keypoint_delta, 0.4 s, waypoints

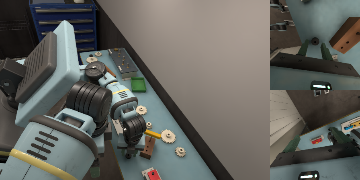R -60 468 242, 0 100 0, -19 0 98, 110. L 58 742 385, -1 100 0, 100 1 -2, 42. Base. Camera 777, 8 67 74, 99 -11 0

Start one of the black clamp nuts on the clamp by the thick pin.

R500500500 L501519500 B500500500
